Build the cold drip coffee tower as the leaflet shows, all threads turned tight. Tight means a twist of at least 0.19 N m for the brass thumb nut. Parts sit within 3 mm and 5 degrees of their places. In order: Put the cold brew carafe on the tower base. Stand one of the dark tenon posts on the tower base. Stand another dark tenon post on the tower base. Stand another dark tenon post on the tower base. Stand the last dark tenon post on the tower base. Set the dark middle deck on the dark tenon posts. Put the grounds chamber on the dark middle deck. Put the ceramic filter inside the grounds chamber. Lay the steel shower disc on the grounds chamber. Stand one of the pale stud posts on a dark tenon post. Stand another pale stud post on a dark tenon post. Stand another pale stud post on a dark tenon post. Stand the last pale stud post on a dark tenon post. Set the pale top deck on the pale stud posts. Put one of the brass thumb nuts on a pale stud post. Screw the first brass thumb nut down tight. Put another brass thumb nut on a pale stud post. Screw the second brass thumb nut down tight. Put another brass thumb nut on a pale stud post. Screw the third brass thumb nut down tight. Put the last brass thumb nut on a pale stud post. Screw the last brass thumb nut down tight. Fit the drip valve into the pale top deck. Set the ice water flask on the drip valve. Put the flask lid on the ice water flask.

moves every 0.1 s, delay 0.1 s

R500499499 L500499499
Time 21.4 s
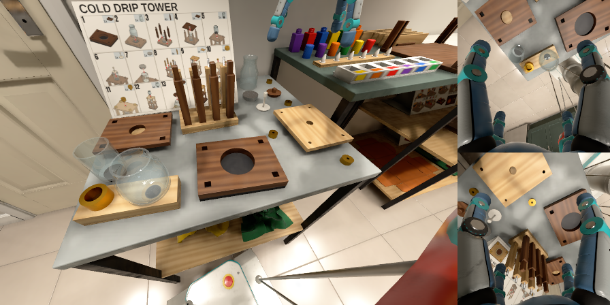C547 R534511330501600500412501453126t500427623i572500623m500572623r428500623e605457321 L453488301500600500589500546126t500573623i573500623m500427623r427500623e400448255 E472547

B498500504
B492500515
B484500532
R501497497 B477500547
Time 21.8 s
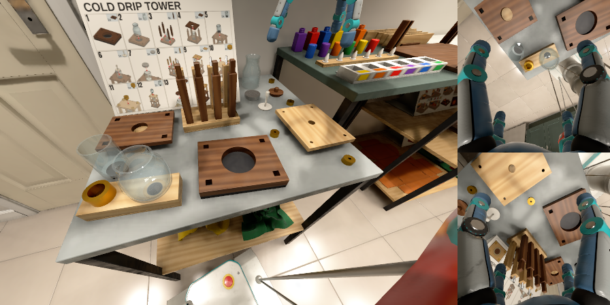C547 R533511330501600499412500453126t500427623i572500623m500572623r428500623e606457320 L453488301500600499589500546126t500573623i573500623m500427623r427500623e401448256 E472547

L501497497 B472501560
B468502571
R499499501 L499499500 B465502582
R499499499 B464503588
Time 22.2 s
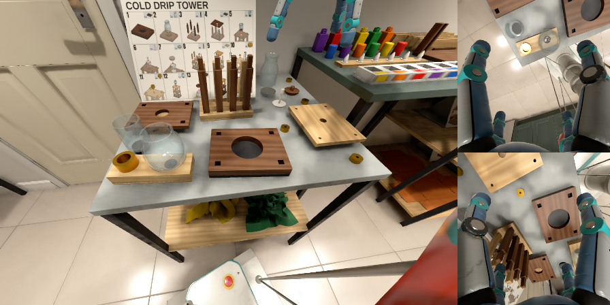C547 R533511330501600499412501453126t500427623i572500623m500572623r428500623e606457321 L453488301500600500589500546126t500573623i573500623m500427623r427500623e400448259 E472547

B466505589
L500499500 B470506587
R499499501 B475508580
B483509567
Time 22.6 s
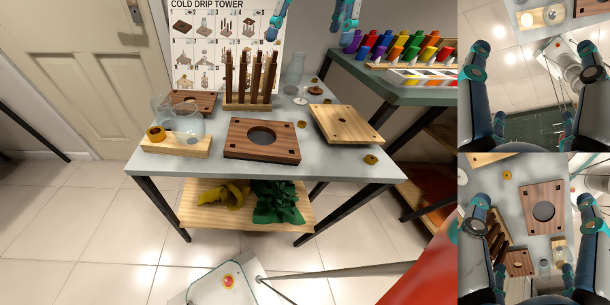C547 R533511330501600500412501453126t500427623i572500623m500572623r428500623e606457321 L453488301500600500589500546126t500573623i573500623m500427623r427500623e400448258 E472547

B491511551
R500500501 L500500502
R501500501
hold
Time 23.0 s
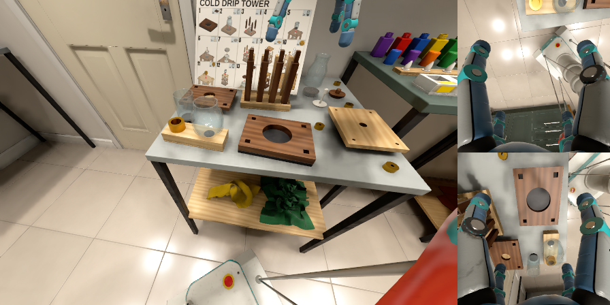C547 R533511330501600500412501453126t500427623i572500623m500572623r428500623e605457321 L453488301500600500589500546126t500573623i573500623m500427623r427500623e401448255 E472547

R503498498 L503498498
hold
hold
hold
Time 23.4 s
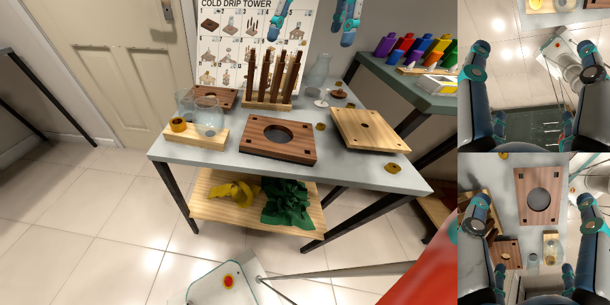C547 R534511330501600500412501453126t500427623i572500623m500572623r428500623e605457321 L453488301500600500589500546126t500573623i573500623m500427623r427500623e400448255 E472547

hold
hold
B500500500
hold
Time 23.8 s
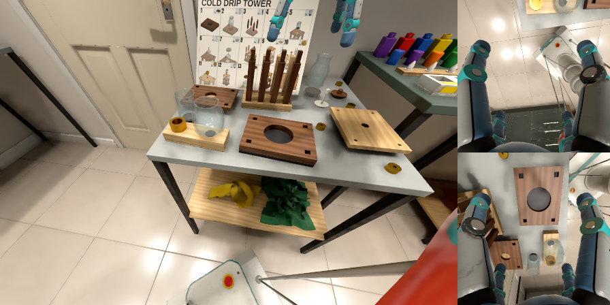C547 R534511330501600500412501453126t500427623i572500623m500572623r428500623e605457321 L453488301500600500589500546126t500573623i573500623m500427623r427500623e400448255 E472547

hold
hold
hold
B501500501
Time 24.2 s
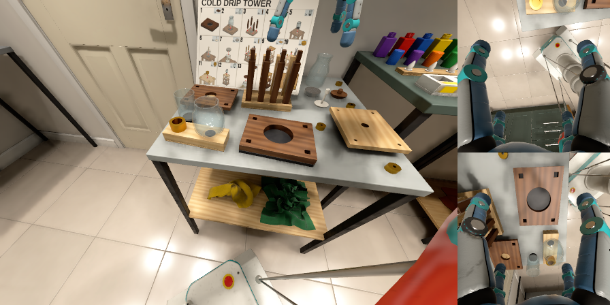C547 R533511330501600500412501453126t500427623i572500623m500572623r428500623e605457321 L453488301500600500589500546126t500573623i573500623m500427623r427500623e400448255 E472547

B500500507
B499500516
B498500527
L500498498 B497501536
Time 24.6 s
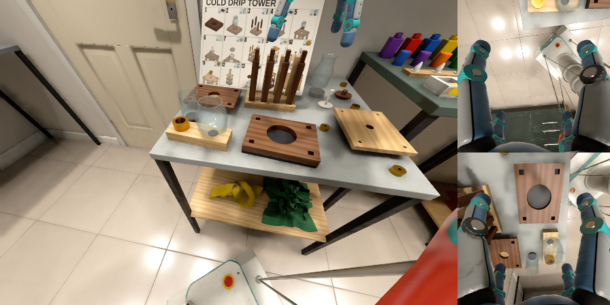C547 R534511330501600500412501453126t500427623i572500623m500572623r428500623e606457320 L453488301500600500589500546126t500573623i573500623m500427623r427500623e401448256 E472547

R499499499 B497502545
R499499500 B496503554
L499500500 B495504562
L500499499 B495506570
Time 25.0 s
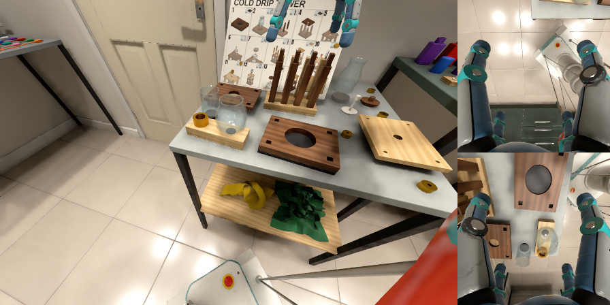C547 R533511330501600499412501453126t500427623i572500623m500572623r428500623e606457320 L453488301500600500589500546126t500573623i573500623m500427623r427500623e401448257 E472547

B495508576
R499499500 L499499500 B494510580
R499499500 B494512585
B494515587
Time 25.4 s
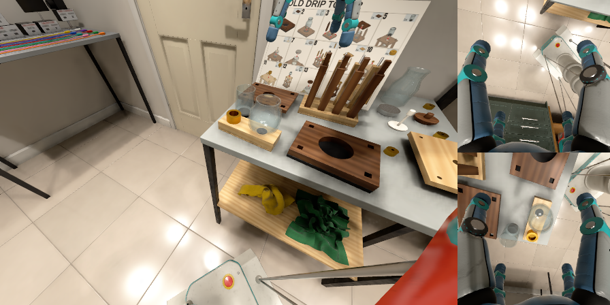C547 R533511330501600499412501453126t500427623i572500623m500572623r428500623e607457319 L453488301500600500589500546126t500573623i573500623m500427623r427500623e401448258 E472547

R499499500 B493517587
B492520587
L500498499 B492523586
B493526584
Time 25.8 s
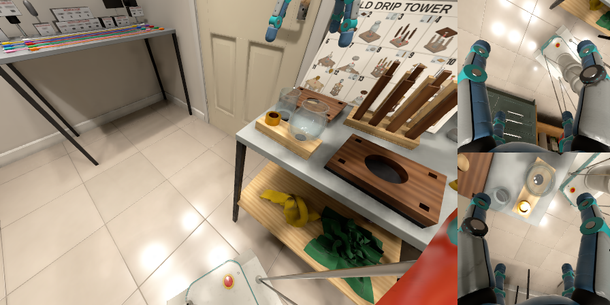C547 R533511330501600500412501453126t500427623i572500623m500572623r428500623e607457319 L453488301500600500589500546126t500573623i573500623m500427623r427500623e401448258 E472547

B493528580
B493530570
B493533562
B493536555
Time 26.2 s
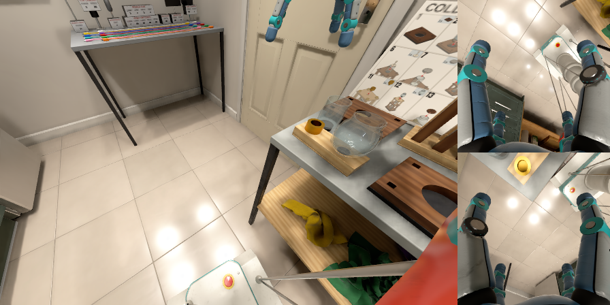C547 R533511330501600500412501453126t500427623i572500623m500572623r428500623e606457319 L453488301500600500589500546126t500573623i573500623m500427623r427500623e401448257 E472547

B493538546
B494540538
B494541532
R501499499 L501499499 B495543521
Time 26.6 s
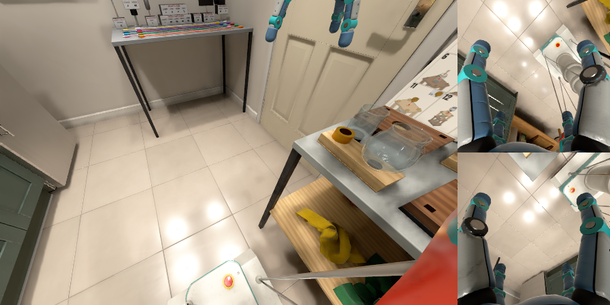C547 R533511330501600500412501453126t500427623i572500623m500572623r428500623e605457321 L453488301500600500589500546126t500573623i573500623m500427623r427500623e400448256 E472547

L502499499 B496544517
B494544513
B485544509
B472543517
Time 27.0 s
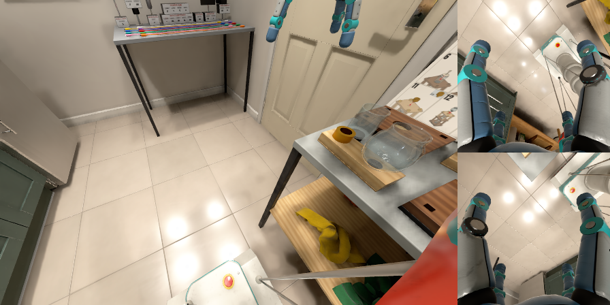C547 R533511330501600499412501453126t500427623i572500623m500572623r428500623e604457322 L453488301500600500589500546126t500573623i573500623m500427623r427500623e400448254 E472547

B460541521
B451540521
B444539520
B440538520
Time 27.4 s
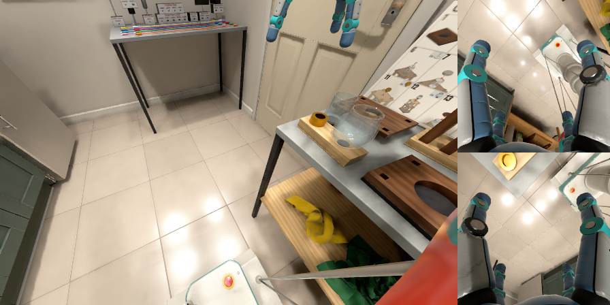C547 R533511330501600499412501453126t500427623i572500623m500572623r428500623e603457324 L453488301500600500589500546126t500573623i573500623m500427623r427500623e399448257 E472547

B440537520
B442536520
B448535519
R500499500 B457534520
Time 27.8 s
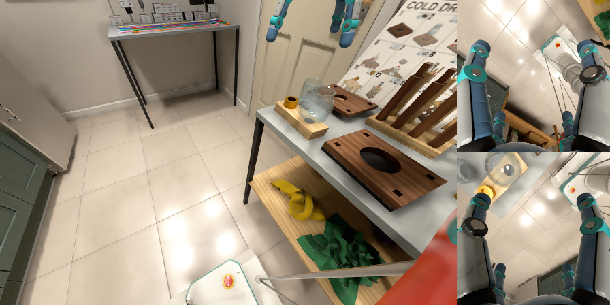C547 R533511330501600500412501453126t500427623i572500623m500572623r428500623e603457324 L453488301500600500589500546126t500573623i573500623m500427623r427500623e399448257 E472547

B469534520
B482533521
hold
hold
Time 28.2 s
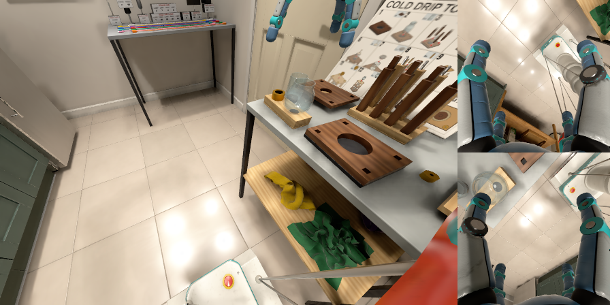C547 R533511330501600500412501453126t500427623i572500623m500572623r428500623e604457322 L453488301500600500589500546126t500573623i573500623m500427623r427500623e400448256 E472547

hold
L502498499
hold
hold
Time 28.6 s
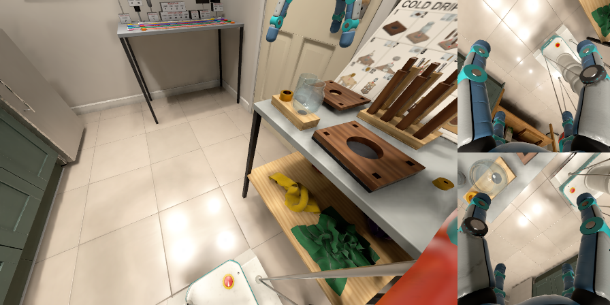C547 R533511330501600500412501453126t500427623i572500623m500572623r428500623e604457322 L453488301500600500589500546126t500573623i573500623m500427623r427500623e400448255 E472547

R500499500
hold
hold
hold
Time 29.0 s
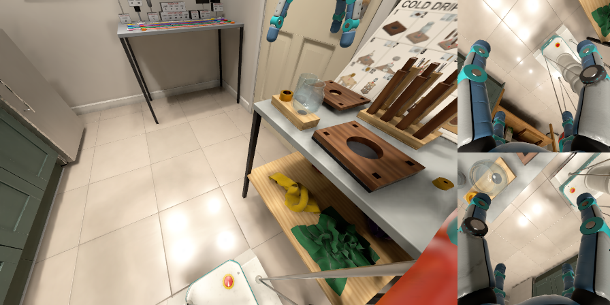C547 R533511330501600500412501453126t500427623i572500623m500572623r428500623e605457321 L453488301500600500589500546126t500573623i573500623m500427623r427500623e400448255 E472547

B500500500
hold
hold
R501498499
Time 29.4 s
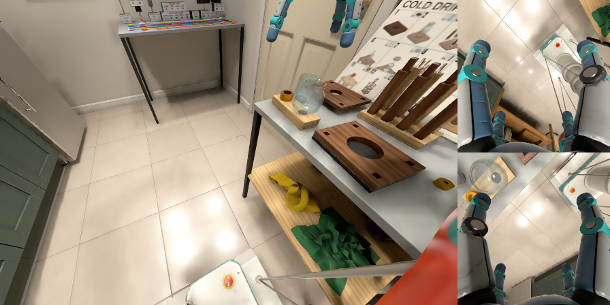C547 R533511330501600500412500453126t500427623i572500623m500572623r428500623e605457321 L453488301500600500589500546126t500573623i573500623m500427623r427500623e400448255 E472547

R501499500 L501499500
R502495499t500507500i493500500m500493500r507500500 L500495498
R502485498t500512500i488500500m500488500r512500500 L497488495e496486494
R507479498500501500500t500511500i489500500m500489500r511500500 L491484489500498500500e490480488
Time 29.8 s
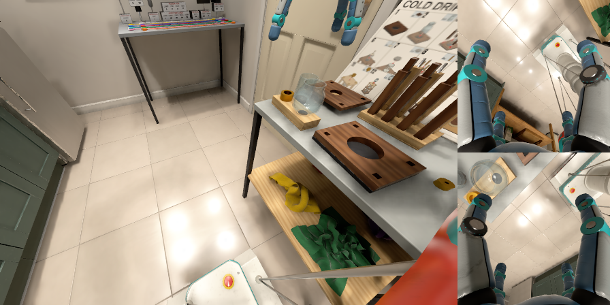C547 R534510330501600499412501453124t500431624i569500624m500569624r431500624e605457321 L453487301500600500589500546126t500573623i573500623m500427623r427500623e400447255 E472547

R518481497500504500500t500509499i490500499m500490499r510500499 L484487481500492500500
R532486496500509500500t500506500i490500500m500490500r510500500 L480492477500482500500
R544491495500518500500t500505500i489500500m500489500r511500500 L480494478500471500500
R552494494500525500500t500505500i489500500m500489500r511500500 L481494478500464500500
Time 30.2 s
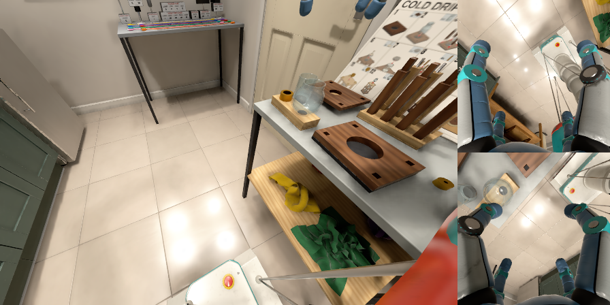C547 R544503329501600499407501462099t500443623i555500623m500555623r445500623e612452316 L446482293500600500578500562126t500573623i573500623m500427623r427500623e394441248 E472547

R557495494500526500500t500506500i496500500m500496500r504500500 L479495476500461500500
R560495494500524500500t500508500i496500500m500496500r504500500 L476495473500460500500
R561495494500523500500t500502500i496500500m500496500r504500500 L474495471499461500500
R562495493500524500500t500510500i478500497m500478497r522500497 L472495469499461500500
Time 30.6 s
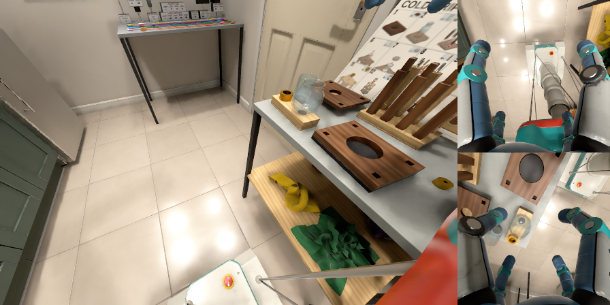C547 R568501326500600499400500499084t500450623i548500623m500548623r452500623e628440294 L436481283500600500532500595126t500573623i573500623m500427623r427500623e384439238 E472547

R561495494500524500500t500502500i499500500m500499500r501500500e509472442 L471495468500460500500
R562494494500524500500t500503500i503500500m500503500r497500500e504479448 L470495468500460500500
R562494494500524500500e501483455 L471495469499460500500
R562495494500524499500e498486462 L473495470499460500500
